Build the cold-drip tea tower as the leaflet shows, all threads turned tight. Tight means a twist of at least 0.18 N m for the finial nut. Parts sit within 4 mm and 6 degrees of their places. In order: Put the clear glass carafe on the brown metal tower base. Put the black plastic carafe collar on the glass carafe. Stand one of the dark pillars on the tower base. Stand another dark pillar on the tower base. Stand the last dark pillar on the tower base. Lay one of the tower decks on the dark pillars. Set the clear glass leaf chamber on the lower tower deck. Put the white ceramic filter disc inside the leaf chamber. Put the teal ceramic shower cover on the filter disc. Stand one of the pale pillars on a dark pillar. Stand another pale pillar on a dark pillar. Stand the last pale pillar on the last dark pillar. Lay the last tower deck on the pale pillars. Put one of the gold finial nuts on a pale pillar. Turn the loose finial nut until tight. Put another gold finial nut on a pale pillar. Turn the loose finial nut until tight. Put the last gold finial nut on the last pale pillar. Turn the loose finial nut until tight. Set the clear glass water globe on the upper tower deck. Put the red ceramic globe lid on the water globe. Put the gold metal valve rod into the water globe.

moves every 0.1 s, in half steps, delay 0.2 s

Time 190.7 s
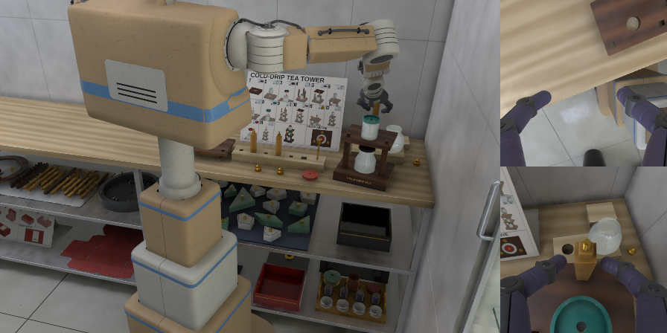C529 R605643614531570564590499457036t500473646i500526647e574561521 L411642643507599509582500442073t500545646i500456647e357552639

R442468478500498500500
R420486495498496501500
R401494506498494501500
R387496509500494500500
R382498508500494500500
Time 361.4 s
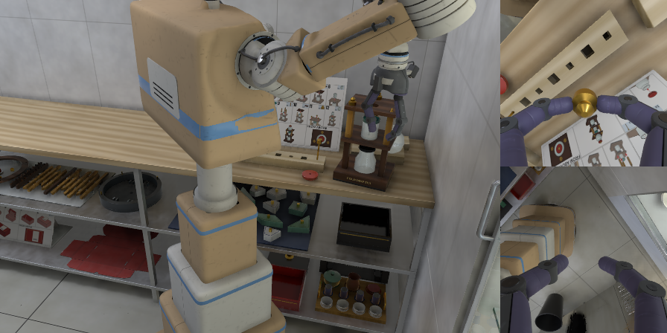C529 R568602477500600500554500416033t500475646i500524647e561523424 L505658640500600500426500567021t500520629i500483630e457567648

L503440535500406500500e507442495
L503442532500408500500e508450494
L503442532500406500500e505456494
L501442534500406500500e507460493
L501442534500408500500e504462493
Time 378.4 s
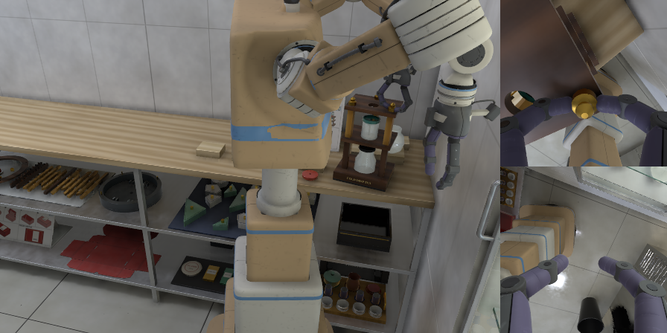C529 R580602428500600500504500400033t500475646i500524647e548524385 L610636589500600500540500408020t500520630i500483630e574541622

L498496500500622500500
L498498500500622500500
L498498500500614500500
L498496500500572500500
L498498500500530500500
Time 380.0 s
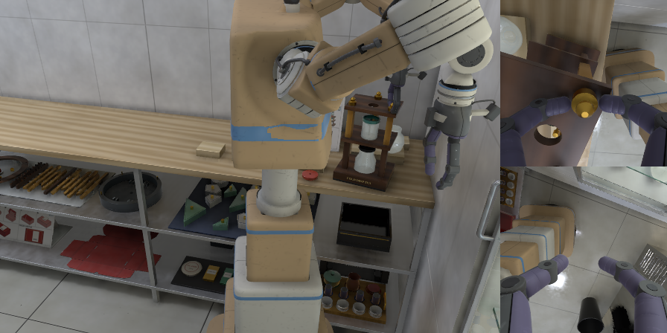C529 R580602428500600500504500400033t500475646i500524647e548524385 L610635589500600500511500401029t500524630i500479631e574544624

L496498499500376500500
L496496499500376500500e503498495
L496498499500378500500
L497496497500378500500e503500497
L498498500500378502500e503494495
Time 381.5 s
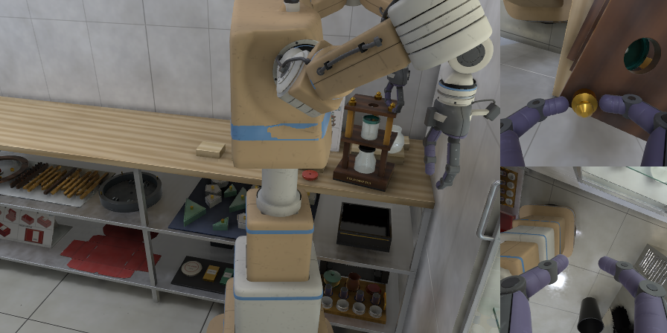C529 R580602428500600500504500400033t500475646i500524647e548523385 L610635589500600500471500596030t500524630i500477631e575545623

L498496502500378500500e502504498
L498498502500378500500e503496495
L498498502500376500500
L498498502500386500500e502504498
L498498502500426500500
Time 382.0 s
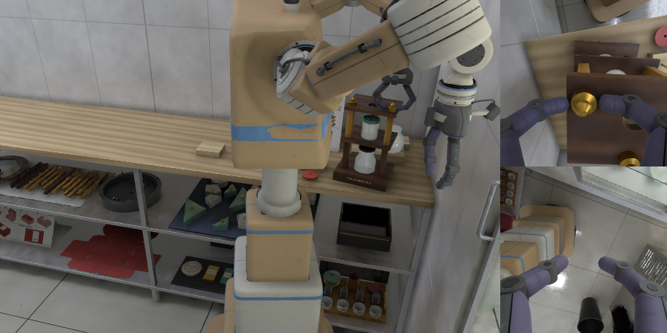C529 R580602428500600500504500400033t500475646i500524647e548523385 L611635589500600500401500516030t500524630i500477631e575545624

L498496502500470500500
hold
hold
L498500500500502500500t500494500i500505500
L498500500500504500500
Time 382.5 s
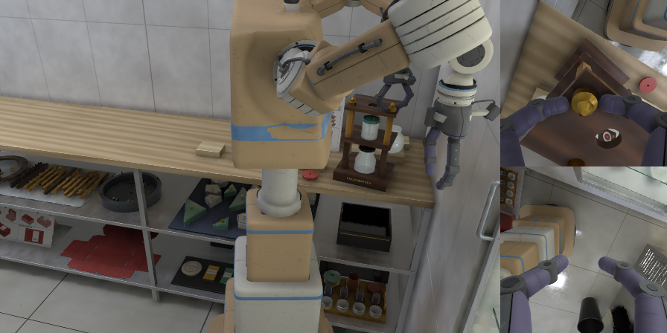C529 R580602428500600500504500400033t500475646i500524647e548523385 L611635589500600500404500471030t500524630i500477631e575545624

Li500505500
L498498502500504500500t500502500i500501500
L498498502500514500500t500500499i500504498
L498498500500528500500t500497497i500507496
L498498500500564500500t500494497i500509495
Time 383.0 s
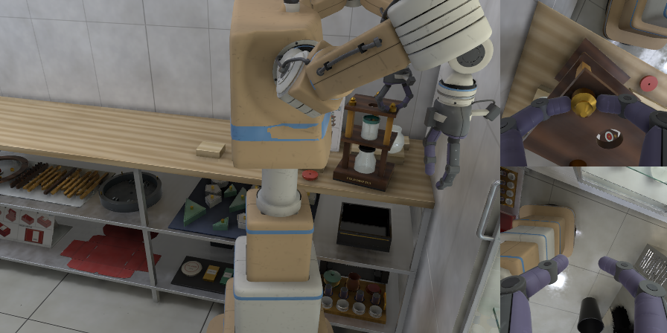C529 R580602428500600500504500400033t500475646i500524647e548523385 L611635589500600500403500477024t500521630i500481631e575545624

L498498500500598500500i500508496
L498496500500616500500t500494498i500508497e502484490
L496496499498620500500
L496496499498622500500
L496498499500620500500i500509496e502484490
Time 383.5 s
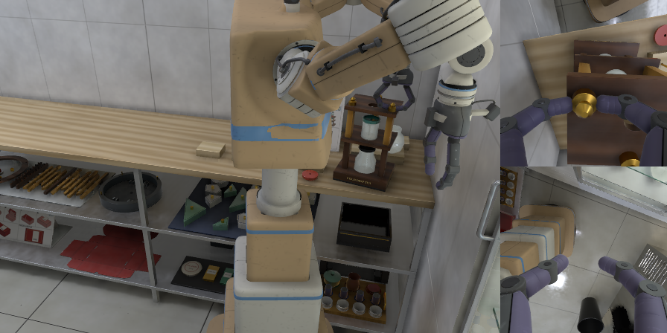C529 R580602428500600500504500400033t500475646i500524647e548524385 L611635589500600500418500557021t500519630i500482630e575543622

L496498499500622498500e504494491
L496498499500624498500
L496498499500622500500
L496496499500620500500e503502497
L496498501500622500500
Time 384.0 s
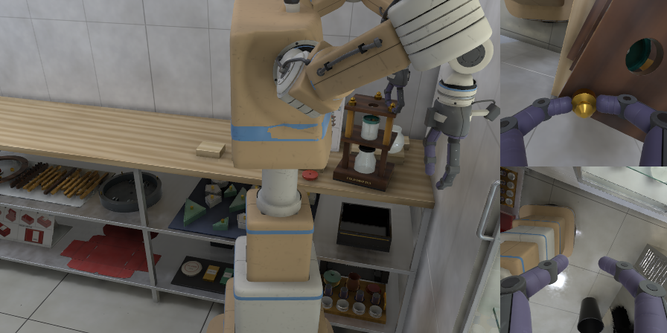C529 R580602428500600500504500400033t500475646i500524647e548524385 L610635589500600500511500599020t500519630i500482630e575541622

L498498502500620500500
L498498502500622500500e502502498
L496498501500624498500
L496498501500620498500
L498498502500622500500e502504498
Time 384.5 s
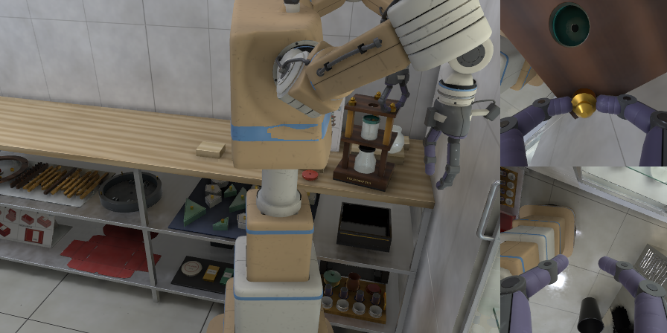C529 R580602428500600500504500400033t500475646i500524647e548524385 L610636589500600500593500536020t500519630i500483630e575541622

L498496502500620500500
L497498503500622500500
L497498503500620500500e502502498
L498498502500622500500
L500498502500620500500e502504500
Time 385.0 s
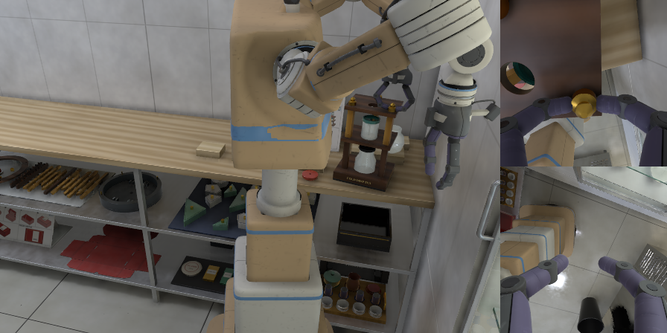C529 R580602428500600500504500400033t500475646i500524647e548524385 L610635589500600500574500433020t500519630i500483630e575541622

L500498502500622498500
L500498502498620500500
L498496502500622500500e502504500
L498498500500620500500
L498498500500614500500
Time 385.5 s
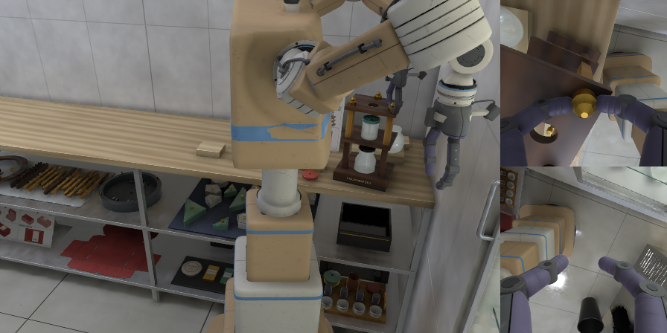C529 R580602428500600500504500400033t500475646i500524647e548523385 L611635589500600500476500403021t500519630i500483630e575541622

L498496500498572500500
hold
L498498502500504500500
hold
Lt500496498i500506497
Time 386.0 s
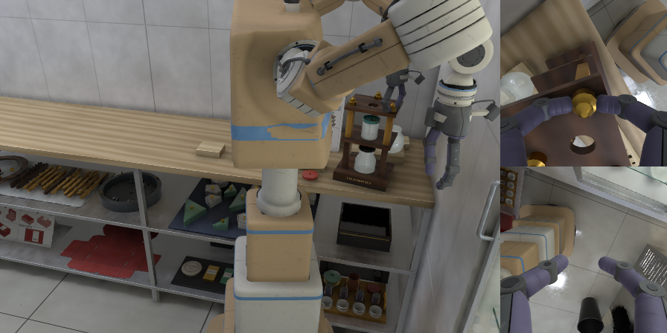C529 R580602428500600500504500400033t500475646i500524647e548523385 L611636589500600500429500429020t500519630i500483630e575540622

Lt500499499i500502499
L498496500500492498500t500501500i500499500
L498496502500452498500t500503500i500497500
L498498502500406500500t500504500i500496500
L496498501500382500500
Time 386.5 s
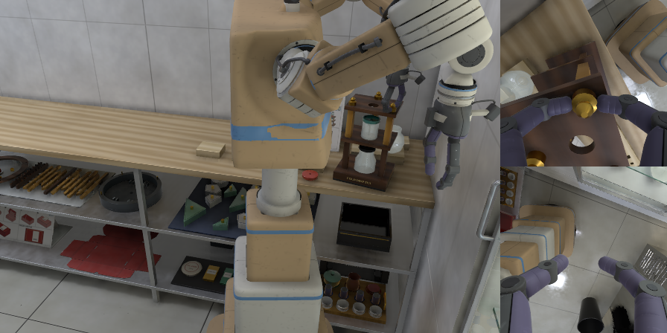C529 R580602428500600500504500400033t500475646i500524647e548523385 L611635589500600500439500421024t500521630i500481630e575541622

L496498501500376500500t500501500
L496498501500376500500e502512502
L496498501500378500500i500499500
L496496499500376500500
L496496499500376500500e502502498
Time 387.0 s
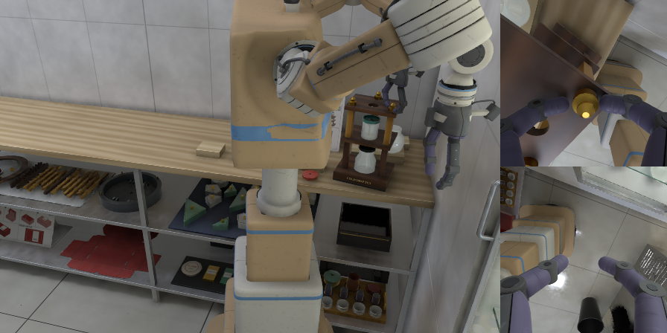C529 R580602428500600500504500400033t500475646i500524647e548524385 L610636589500600500542500409030t500524630i500478630e575545623

L496498499500376500500e503496495
L497498497500376500500
L497498497500378500500e503500497
L498496500500376500500
L498496500500378500500e503502497
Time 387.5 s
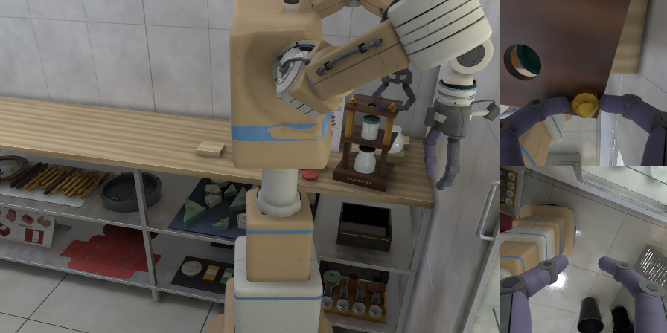C529 R580602428500600500504500400033t500475646i500524647e548523385 L610636589500600500600500498030t500524630i500477630e575545624

L496498499500378500500e503498495
L498498500500378500500e504494493
L498498498500376500500
L498498500500374500500e503498495
L498498500500374500500
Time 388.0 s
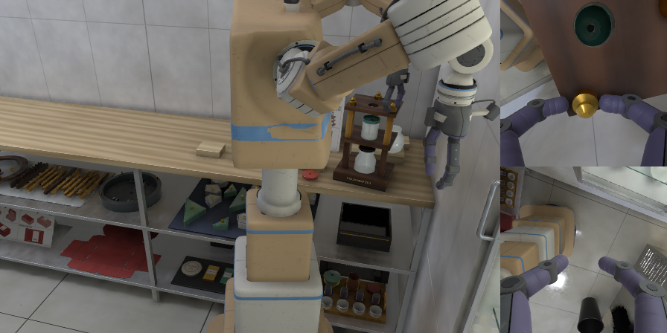C529 R580602428500600500504500400033t500475646i500524647e548523385 L610635589500600500547500588030t500524630i500477630e575545623

L500496500500376500500
L498498502500378500500e503502497
L498498502500378500500e501492496
L498496502500376500500
L500496502500378500500e503500497
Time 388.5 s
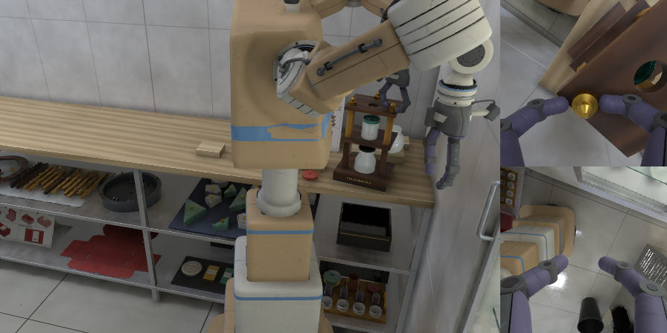C529 R580602428500600500504500400033t500475646i500524647e548524385 L611635589500600500440500580030t500524630i500477630e575545623

L500498502500374498500e503498495
L498498502500376498500
L496498501500386500500
L498496502500424500500
hold
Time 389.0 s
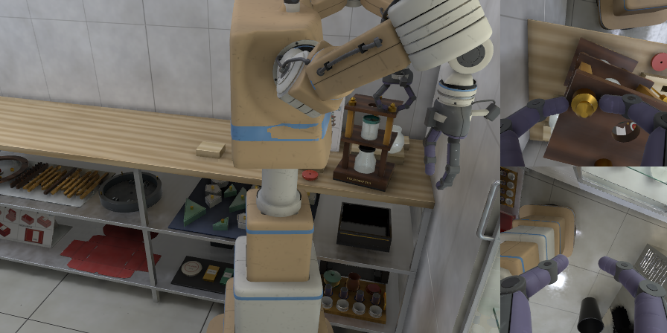C529 R580602428500600500504500400033t500475646i500524647e548523385 L611635589500600500401500484030t500524630i500477630e575546624

hold
hold
L498498502t500495500i500505500
L498498502498502500500
Li500505500
L498498500500504500500t500502500i500505500
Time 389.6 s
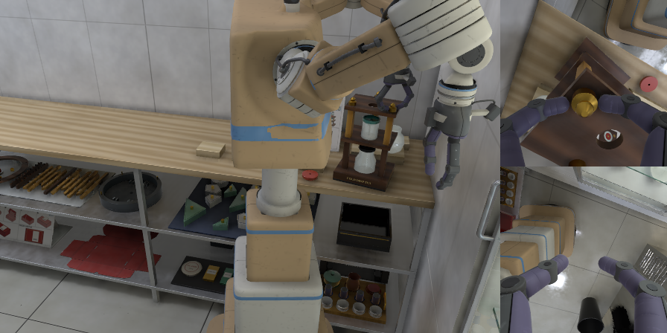C529 R580602428500600500504500400033t500475646i500524647e548523385 L611635589500600500404500473024t500521630i500480631e575547624

L498498500500514500500t500500499i500503499
L498498500500528500500t500497498i500506497e501490496
L498498500500564500500t500494497i500507496
L498498500500600500500
L496498499500618500500t500493497i500508496
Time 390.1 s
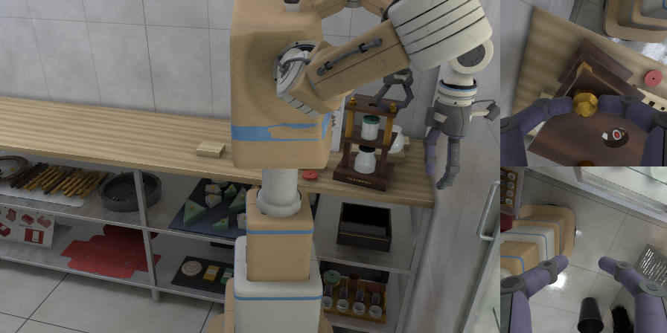C529 R580602428500600500504500400033t500475646i500524647e548523385 L611635589500600500400500496022t500521630i500483630e575545623

L498496500500618498500e502484490
L496498499500620500500t500494498
L496496499500622500500i500509496
L496498499500622500500e499484494
L496498499500620500500e501496496
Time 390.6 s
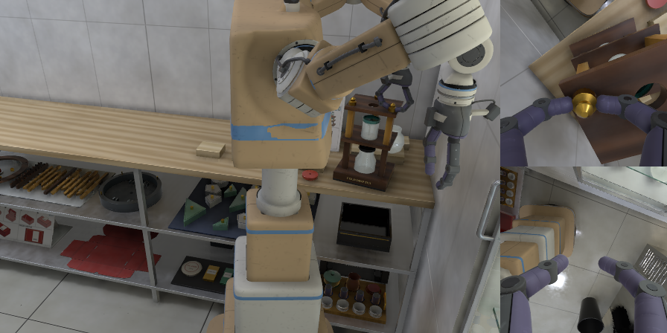C529 R580602428500600500504500400033t500475646i500524647e548523385 L611636589500600500450500586021t500520630i500483630e575542622

L496496501500622500500
L496498501500622500500
L498498502500622500500e502502498
L498498502500620500500
L496498501500620500500
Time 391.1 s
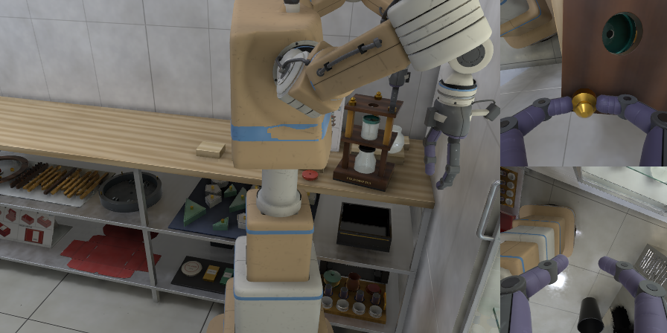C529 R580602428500600500504500400033t500475646i500524647e548524385 L611636589500600500553500585021t500520630i500483630e575541622

L496496501500622498500e500502502
L497496503500622498500
L497498503500620500500
L498498502500620500500e503502497
L498498502500620500500
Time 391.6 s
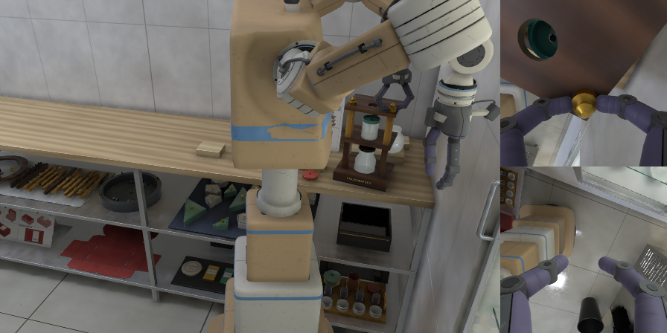C529 R580602428500600500504500400033t500475646i500524647e548524385 L610636589500600500600500493021t500520630i500483630e574541622

L498498502500620498500e502504500
L500498502500620498500
L500498502500622500500
L498498502500622500500e502506498
L498498502500620500500
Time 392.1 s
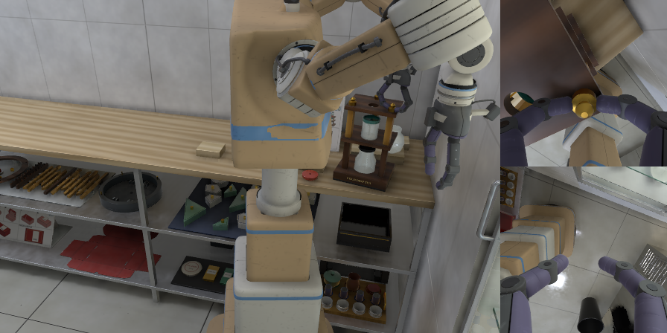C529 R580602428500600500504500400033t500475646i500524647e548523385 L611636589500600500539500408020t500520630i500483630e575541622

L500498502500620500500
L500496500500622500500
L498496500500612500500
L498498500498572500500
hold
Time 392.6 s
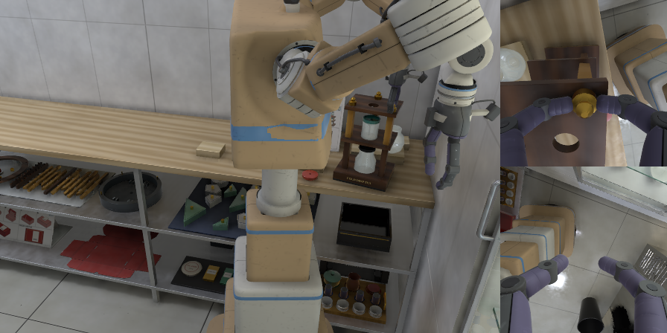C529 R580602428500600500504500400033t500475646i500524647e548524385 L611636589500600500439500421020t500520630i500483630e575540621

L498498502500504500500
hold
Lt500496498i500507497
Lt500499499i500502499
L498496502500492500500t500501500i500499500
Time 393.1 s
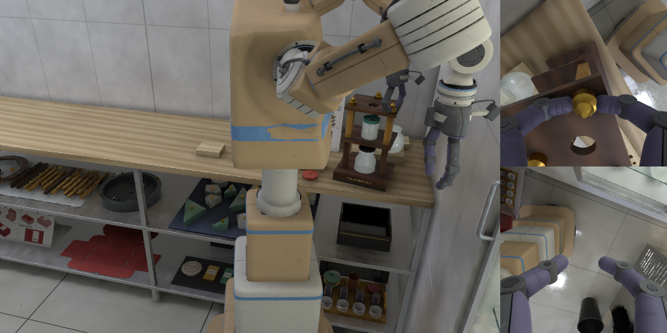C529 R580602428500600500504500400033t500475646i500524647e548524385 L611636589500600500429500429021t500520630i500483630e575539621

L498496502500452498500t500503500i500497500
L498498502500408498500t500504500i500496500
L496498501500386500500t500503500
L496498499500380500500t500501500i500497500e504510501
L496498499500380500500
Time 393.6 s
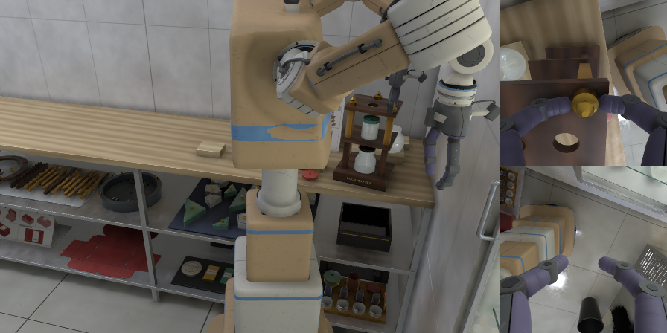C529 R580602428500600500504500400033t500475646i500524647e548524385 L611636590500600500476500403029t500524630i500479630e575541622

L496496499500382500500
L496498501500378500500
L496498501500380500500
L496498499500380500500
L496498499500382500500e503500495
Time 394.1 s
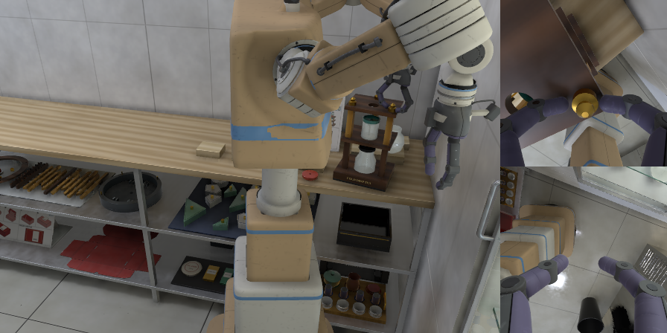C529 R580602428500600500504500400033t500475646i500524647e548523385 L611636589500600500575500434030t500524630i500477630e575545624

L496498499500382500500e504492491
L498496500500380500500
L498496498500380500500e502502498
L498498500500380500500e503498495
L498498500500380500500
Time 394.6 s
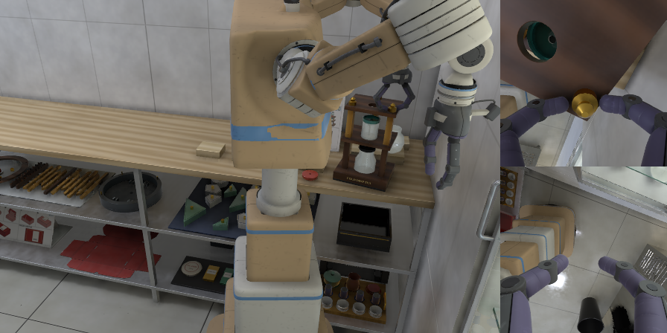C529 R580602428500600500504500400033t500475646i500524647e548523385 L610636589500600500594500534030t500524630i500477630e575545624

L498496500500382498500e503502497
L498496500500382500500e503498495
L498496500500380500500
L498498500500380500500e503500495
L498498502500380500500e504496493
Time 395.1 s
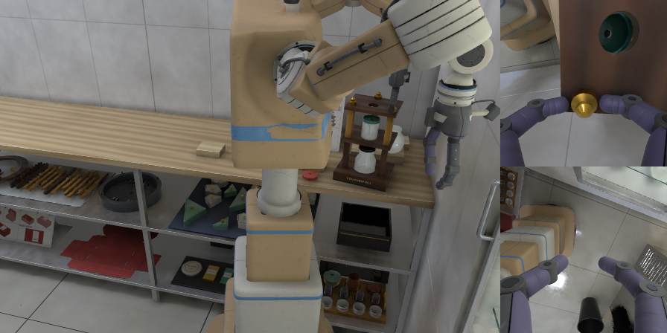C529 R580602428500600500504500400033t500475646i500524647e548523385 L611635589500600500515500599030t500524630i500477630e575545623

L498498502500380500500
L498498500500380498500e502504498
L498498502500380498500e500496498
L500496502500378500500
L500496500498380500500e502506500
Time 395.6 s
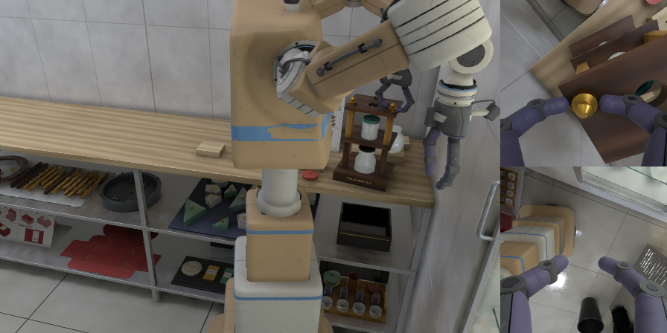C529 R580602428500600500504500400033t500475646i500524647e548524385 L611636589500600501420500560030t500524630i500477630e575545623

L498498502498388500500
L496498501500430500500
L496498501500472500500
hold
hold
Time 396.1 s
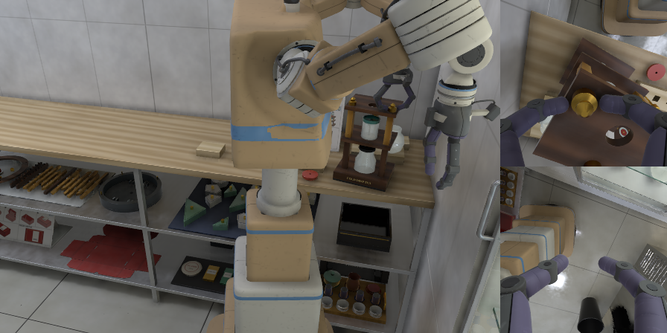C529 R580602428500600500504500400033t500475646i500524647e548523385 L611635589500600500401500489030t500524630i500477630e575547624

hold
hold
hold
L500496502
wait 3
L496500499t500494500i500505500
L496500499500502498500
hold
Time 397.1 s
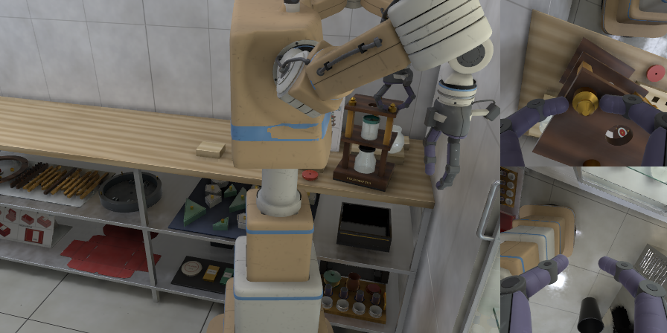C529 R580602428500600500504500400033t500475646i500524647e548523385 L611635589500600500401500489030t500524630i500477630e575547624

L498498500500504500500t500502500i500501500
L498498500500514500500t500500499i500504498
L498498500500528500500t500497498i500507497
L498498500500562500500t500494497i500509496
L498498500500594500500e505488489
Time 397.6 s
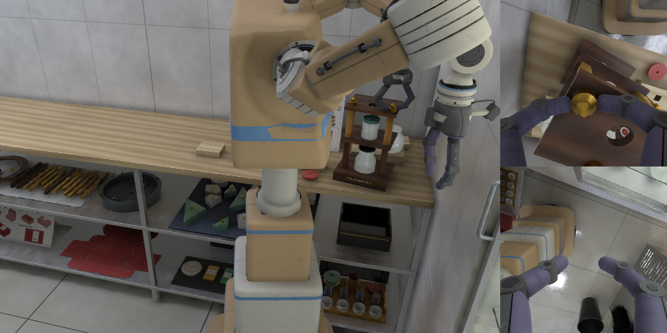C529 R580602428500600500504500400033t500475646i500524647e548523385 L611636589500600500400500497024t500521630i500481630e575547624

L498498500500612500500t500493498i500508497
L496496499500616500500
L496496499500616500500
L496498499500614500500e503484488
L496498499502614500500
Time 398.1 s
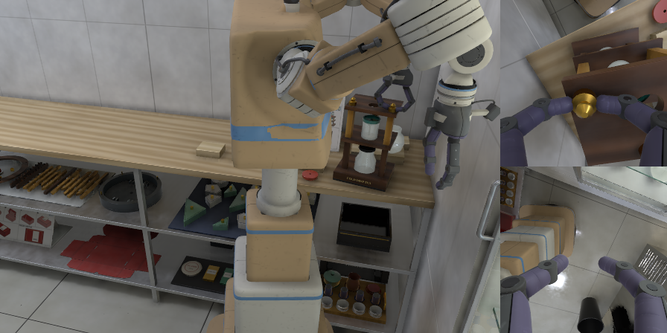C529 R580602428500600500504500400033t500475646i500524647e548523385 L611636589500600500434500575021t500519630i500482630e575544623

L496498499502614500500
L496498499500616500500
L496498499500618500500e502500498
L496498501500618500500
L496498501500616500500e502506498
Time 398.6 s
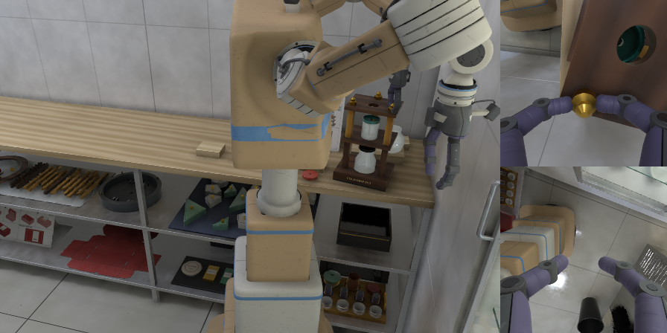C529 R580602428500600500504500400033t500475646i500524647e548523385 L611636589500600500531500595021t500519630i500482630e575541622

L498498502500616500500
L498498502502608500500
L498498502502568500500
L498498502500526500500
hold
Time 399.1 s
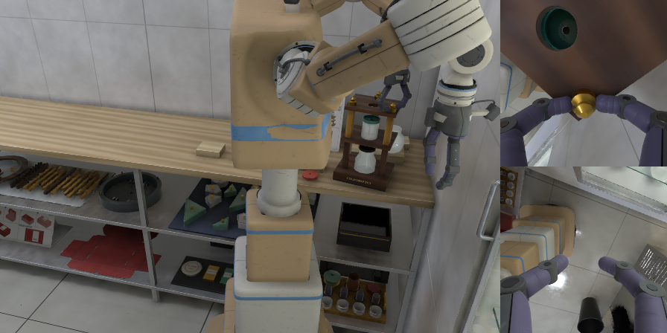C529 R580602428500600500504500400033t500475646i500524647e548524385 L610636589500600501596500526020t500519630i500482630e575540621

hold
L496498499t500493496i500512494
L497498497500504500500t500486492i500521488
L497498497500518500500t500480487i500529479e502506502
L498498500500530500500
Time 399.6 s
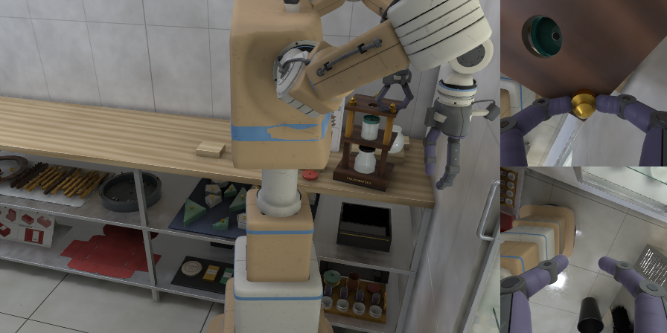C529 R580602428500600500504500400033t500475646i500524647e548524385 L610636589500600500598500522020t500519630i500482630e575540621

L498498502500536500500t500479486i500531478e501510504
L496498499500534500500
L496498499500534500500
L498498502500532500500
L498498502500532500500
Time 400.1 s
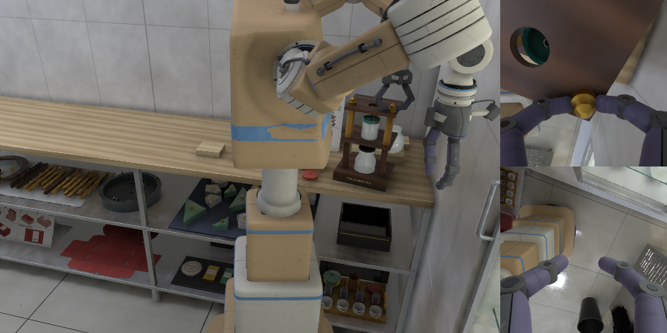C529 R580602428500600500504500400033t500475646i500524647e548524385 L610636589500600500600500495020t500518630i500482630e575542622

L498498502500532498500
L498498500500534498500
L498498500500534500500
L498498502500532500500
L498498502500532500500e502508502
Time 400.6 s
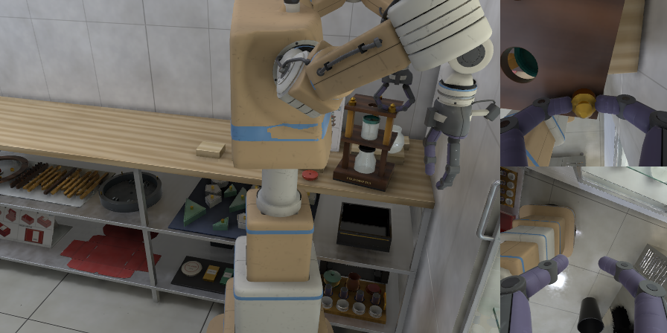C529 R580602428500600500504500400033t500475646i500524647e548524385 L610636589500600501594500465020t500518630i500482630e575541621

L498498502500532500500
L498498502498532500500
L498498502500534500500
L498498502500534500500
L498498500500532498500
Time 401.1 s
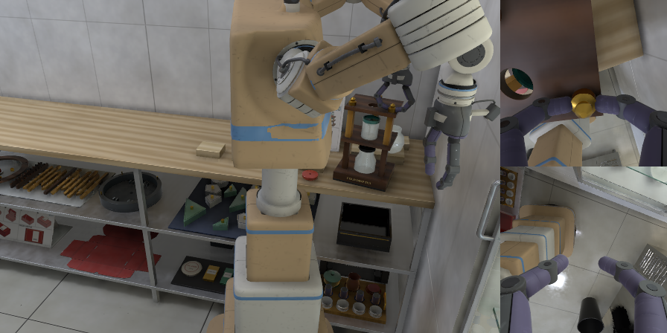C529 R580602428500600500504500400033t500475646i500524647e548523385 L610636589500600500580500440020t500518630i500482630e575542622

L498498502500532498500
L498498502500534500500
L498498502500532500500
L498498502498524500500
L498496500498516500500
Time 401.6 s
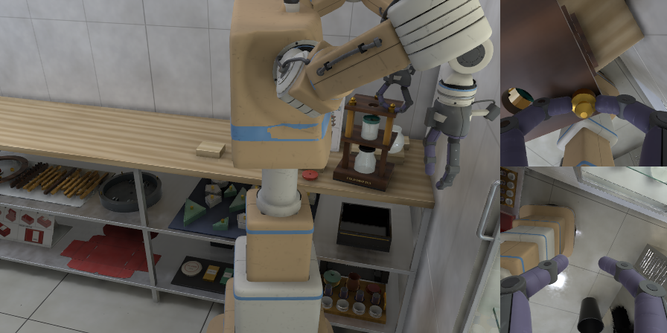C529 R580602428500600500504500400033t500475646i500524647e548523385 L610636589500600501559500419019t500518630i500483630e575541621

L498496500500512500500
L498498500500512500500e502508502
L498498502500512500500
L498496502500512500500
L498496502500512498500
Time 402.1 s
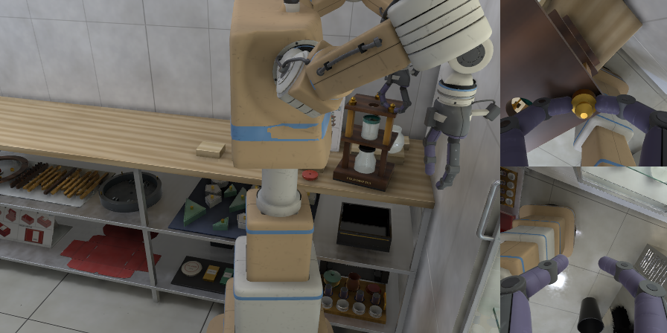C529 R580602428500600500504500400033t500475646i500524647e548524385 L610636589500600500547500412019t500518630i500483630e575542622

L498498500498512498500
L498498500498512500500
L498498502500512500500
L498498502500498500500
hold
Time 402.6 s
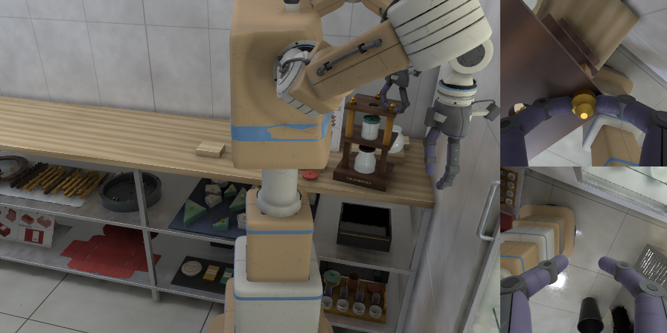C529 R580602428500600500504500400033t500475646i500524647e548524385 L610636589500600500538500408019t500518630i500483630e575541622

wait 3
Lt500485491i500523486
Lt500495498i500508497
Lt500501500i500499500
Lt500504500i500497500
Lt500506500i500495500
